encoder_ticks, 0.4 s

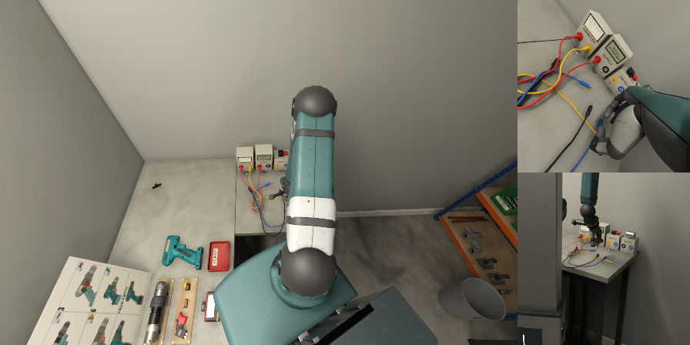R joints 33 56 127 -37 -12, 416 -225 79, -11 -8 -99, 92 -40 -7, 10, tips 17 29 106, 18 65 107, 6 43 73. Torso joints 886. Base. Camera 6 138 950, 53 -28 -80, -47 -88 0
2427,2682,3494,1631,1908,10,17,29,106,18,65,107,6,43,73,886,0,0,2048

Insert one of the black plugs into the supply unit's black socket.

2366,2774,3292,1681,1875,9,17,29,106,18,65,108,6,43,73,886,0,0,2048
